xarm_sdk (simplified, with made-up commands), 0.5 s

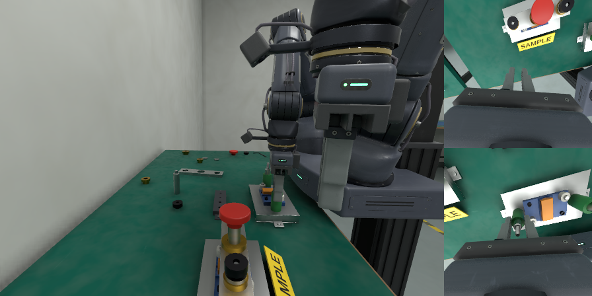R 277 183 70, 0 0 -100, -17 -99 0, 27. L 302 486 217, 0 0 -100, -35 -94 0, 15. Base. Camera 413 696 314, 2 -97 -23, -100 -2 1
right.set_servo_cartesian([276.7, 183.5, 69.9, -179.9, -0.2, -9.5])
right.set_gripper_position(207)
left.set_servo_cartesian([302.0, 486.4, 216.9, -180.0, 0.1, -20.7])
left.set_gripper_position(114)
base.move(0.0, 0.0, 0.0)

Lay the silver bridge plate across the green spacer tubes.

right.set_servo_cartesian([276.8, 183.5, 70.0, -179.8, -0.2, -9.5])
right.set_gripper_position(462)
left.set_servo_cartesian([302.0, 486.4, 216.8, -179.9, 0.1, -20.7])
base.move(0.0, 0.2, 0.0)
